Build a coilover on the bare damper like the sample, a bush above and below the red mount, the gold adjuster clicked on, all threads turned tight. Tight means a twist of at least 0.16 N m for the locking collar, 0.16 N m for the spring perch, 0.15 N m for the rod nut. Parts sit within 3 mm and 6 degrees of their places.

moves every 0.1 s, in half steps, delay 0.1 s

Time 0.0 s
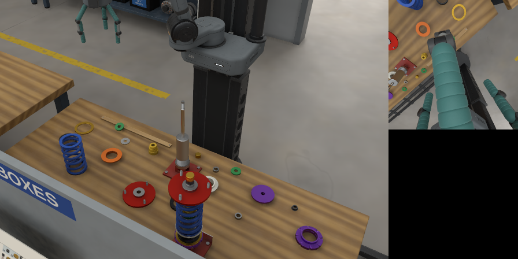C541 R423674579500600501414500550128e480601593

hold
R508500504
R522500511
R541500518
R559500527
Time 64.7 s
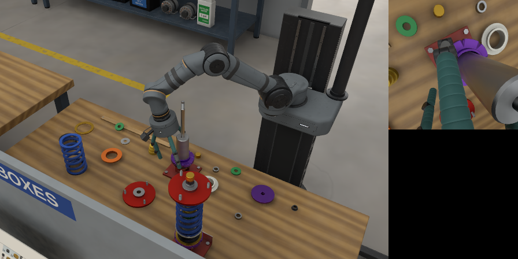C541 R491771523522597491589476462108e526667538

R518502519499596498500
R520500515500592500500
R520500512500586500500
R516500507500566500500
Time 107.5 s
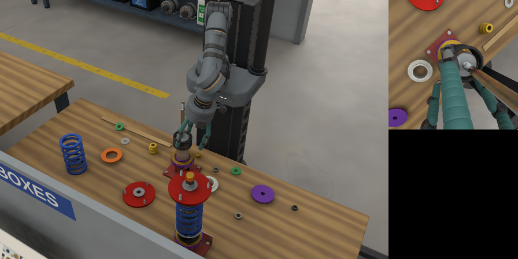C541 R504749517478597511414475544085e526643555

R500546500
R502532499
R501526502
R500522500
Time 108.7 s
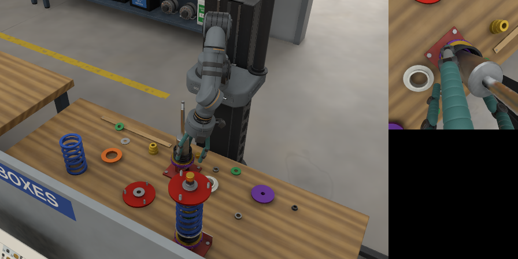C541 R504761517478597511414476544085e526646549

R500500500
hold
R500498500
R504480499
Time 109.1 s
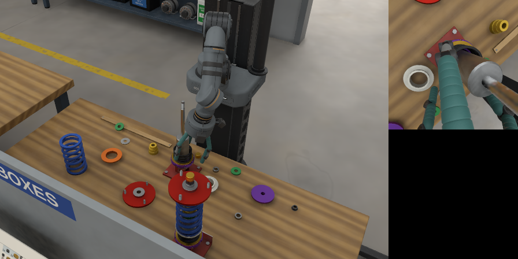C541 R504761517478597511414476544101e526646549

R513460494
R533446483
R551440473
R557440471
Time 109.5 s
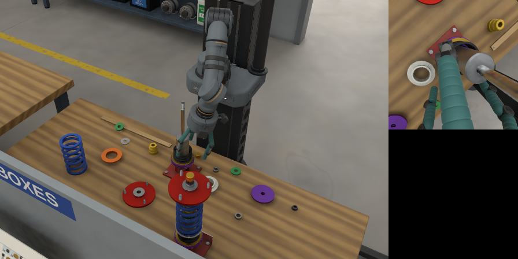C541 R509752515478597510414476544101e530643554

R552450475501500502491
R539484478
R526524478502500499500
R525562474500500497500
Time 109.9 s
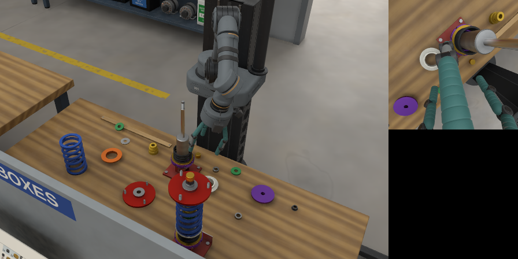C541 R518745510478597511414475544092e534644551

R528582469497500497500
R531590469497500497500
R530590467496500495500
R524576472
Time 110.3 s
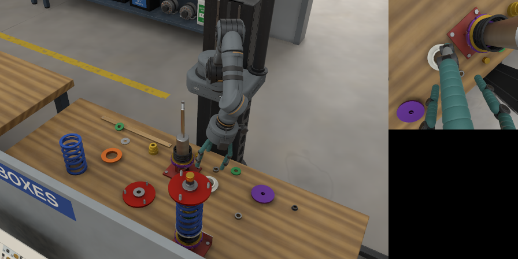C541 R524762503480597511413477544092e537653538

R517554480
R511528488
hold
R500500500
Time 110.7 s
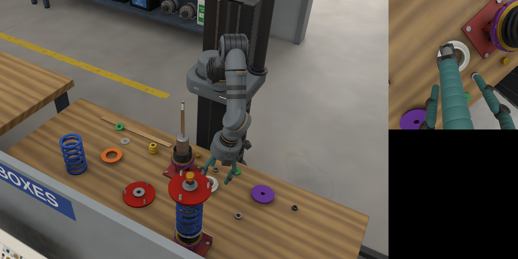C541 R528772499481598510413478545092e539657533

R498500501499500498500
R500500500
hold
R500502500
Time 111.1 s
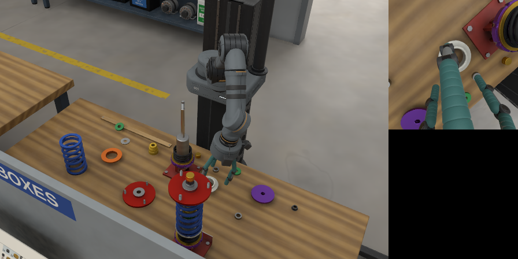C541 R528772499481598509413479545092e539657533

R500516500
R499530498
R499538498
R499540498500500500476
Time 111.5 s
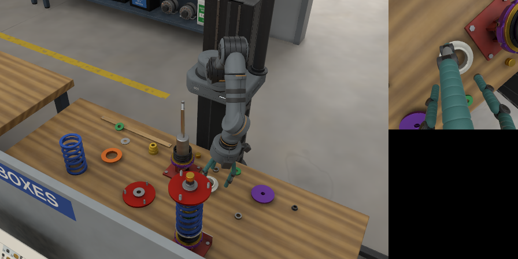C541 R527778499481598510413479545092e539660530

R500538500
R500530500
R500516500
hold
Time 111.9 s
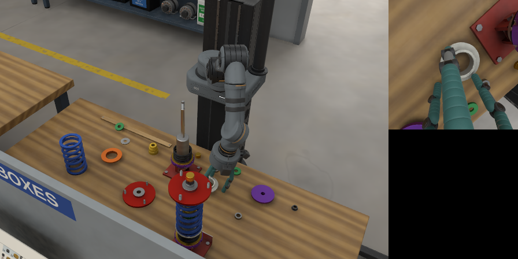C541 R527784499481598510413479545072e539664527

hold
hold
R500478500
R497450500500500500506
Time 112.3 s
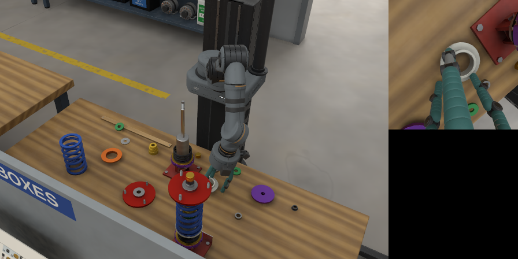C541 R527782499481598510413479545071e539663528

R487420497
R477404498
R472394495
R472392495e487462547
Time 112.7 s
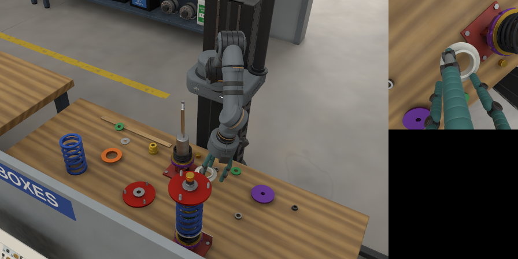C541 R523763498482598509413480545071e535653538

R471392496
R471390496
R469390494
R469392494
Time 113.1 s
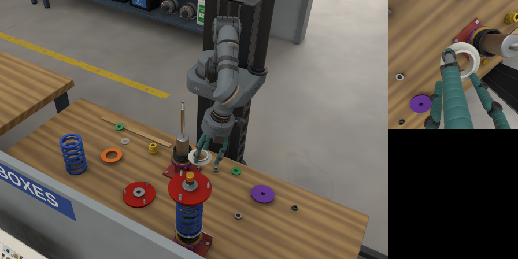C541 R517739497482598509413480545071e532647546

R472392495
R472392495
R470392499
R470392504
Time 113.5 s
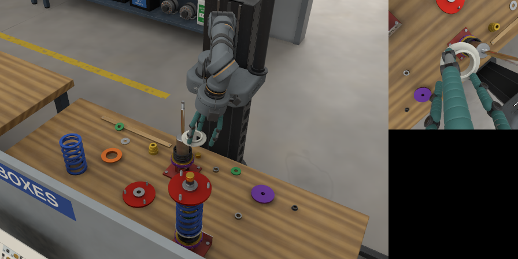C541 R511716497481598509413479545071e528645549

R469392513
R471400524
R474418540
R482442557
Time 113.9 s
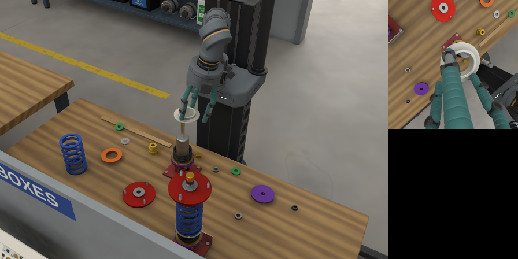C541 R505695502482598509413480545071e524645550

R488466573
R488486580
R492510559
R496536532503500500500
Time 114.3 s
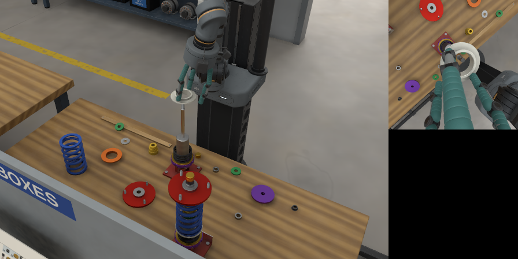C541 R503691516481598509413479545071e524639564

R498570510
R501596502501500502500
R502608499500500503500
R503606497
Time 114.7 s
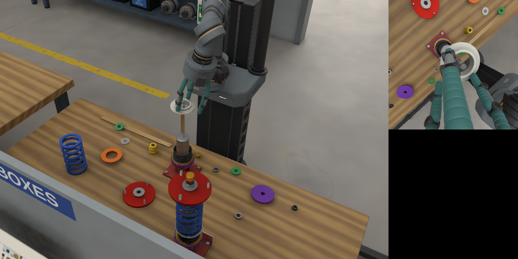C541 R503710518480597511413477544071e525638568

R503586497498500501500
R502562499498500501500
R500532500498500501500
R500510500
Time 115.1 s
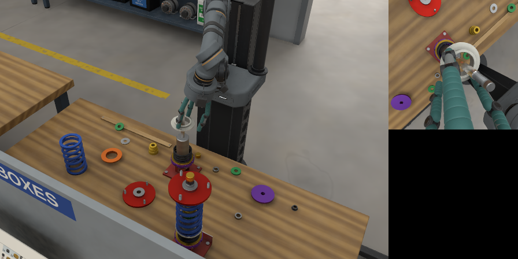C541 R503724517478597511414476544071e526639566

hold
hold
R500524500501500502500
R500546500503500503500
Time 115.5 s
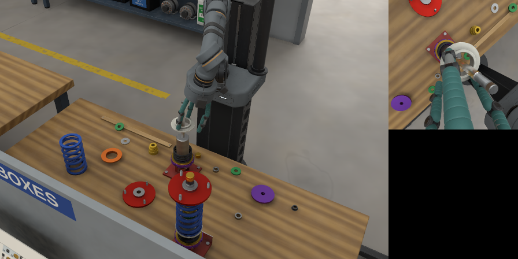C541 R503726517478597511414476544071e526639566

R499554498502500506500
R499550498
R500538500
R501528502
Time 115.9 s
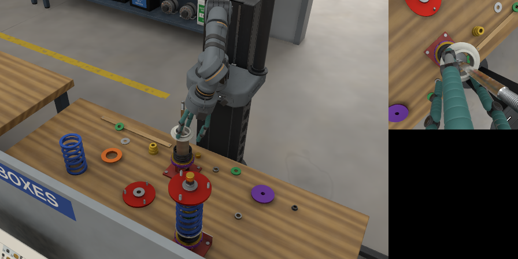C541 R503737517476596512415473544071e527640561

R500526500
R500530500
R500544500
R500556500
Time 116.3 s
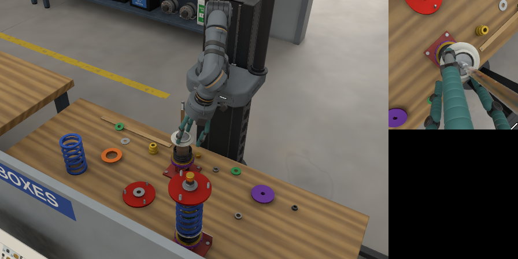C541 R503744517476596512414473544071e526641558

R500552500500500500500
R500538500
R500530500
R500526500
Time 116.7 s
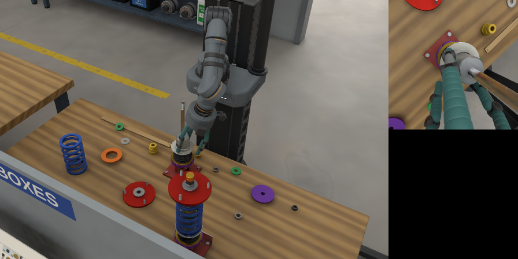C541 R503753517476596513415473544071e526644553

R499516498
hold
hold
R500502500500500500515
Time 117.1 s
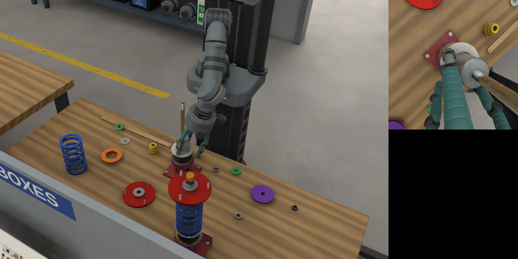C541 R503755517475596513415472544071e526644551

hold
hold
hold
R500500500
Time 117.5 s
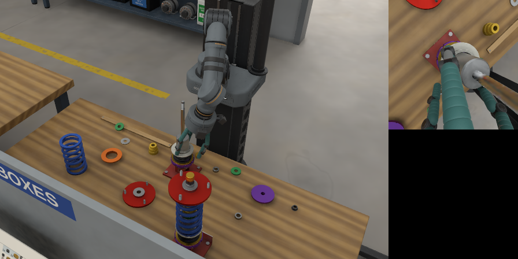C541 R503755517475596513415472544086e526644551

hold
R502496499
R506478498
R513460494
R534444482
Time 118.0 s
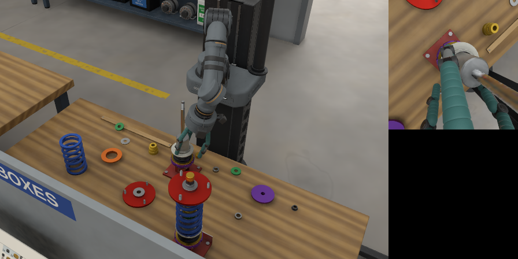C541 R504752517475596512415473544086e527643554

R555438472
R569450474500500497500
R571472482499500496500
R571508495496500493500
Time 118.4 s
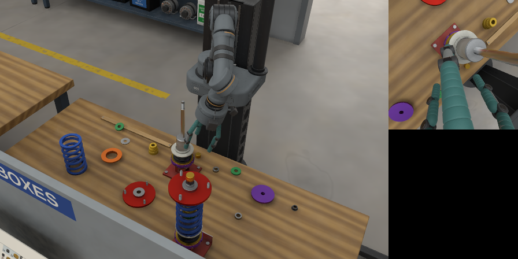C541 R516741512477597512414474544086e533642556

R573542507495500491483
R577562514495500488500
R579570517494500487500
R579574520493500485500
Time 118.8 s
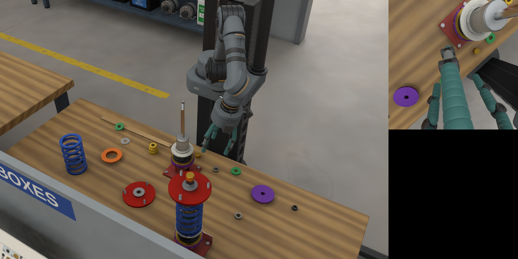C541 R531750513483598509413481545075e539643554

R579576520492500484500
R578576519492500484500
R573572520492500484500
R558560517491500486500
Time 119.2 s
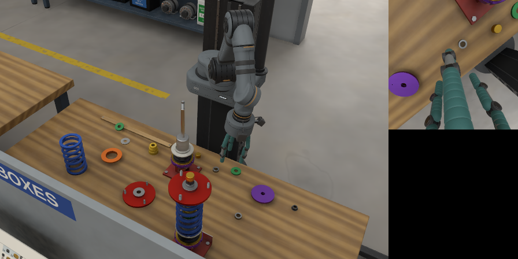C541 R548767518493600504411492546069e547646549

R540542511493500488500
R521522506
R506506501
hold
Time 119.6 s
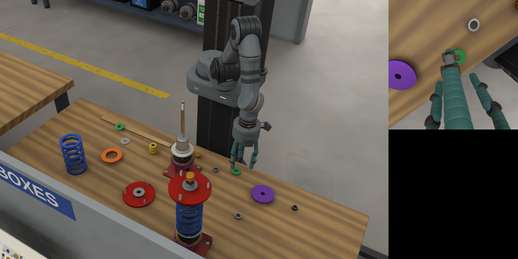C541 R556775520499600500411500546069e549648547

hold
R500516500
R500530500
R500538500
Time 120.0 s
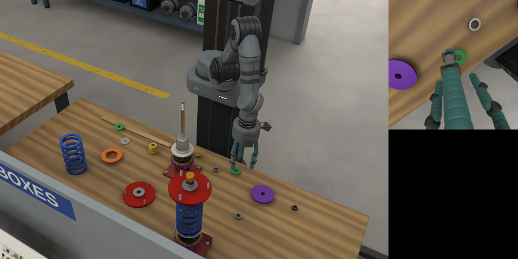C541 R556777520500600500411500546069e550650544

R500540500500500500478
R498536501
R499530498
R500516500
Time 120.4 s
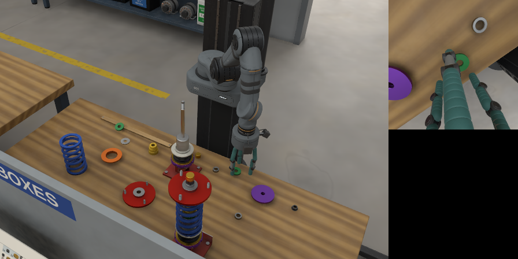C541 R556785520500600500411500546061e551655538

R500506500
R500500500
hold
hold
